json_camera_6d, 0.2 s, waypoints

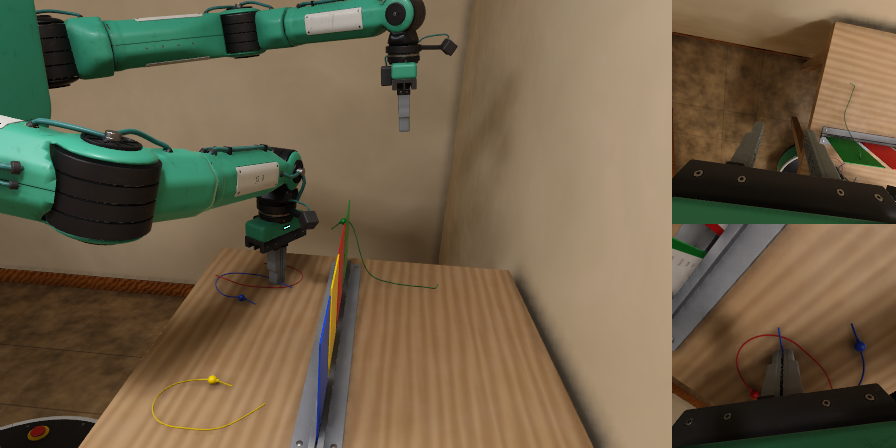R -110 98 938, -4 92 38, -61 28 -74, 1. L 140 -209 1040, 6 93 37, -10 38 -92, 50. Camera 465, 4 -92 -38
{"right": {"position": [-0.110, 0.098, 0.938], "rotation": [0.787, 0.264, -0.557, -0.615, 0.277, -0.738], "gripper": 0.001}, "left": {"position": [0.140, -0.209, 1.040], "rotation": [0.993, -0.016, -0.115, -0.101, 0.377, -0.921], "gripper": 0.050}}

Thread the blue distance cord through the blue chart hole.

{"right": {"position": [-0.110, 0.098, 0.939], "rotation": [0.787, 0.265, -0.557, -0.615, 0.272, -0.740], "gripper": 0.003}, "left": {"position": [0.140, -0.209, 1.040], "rotation": [0.993, -0.021, -0.118, -0.101, 0.376, -0.921], "gripper": 0.050}}
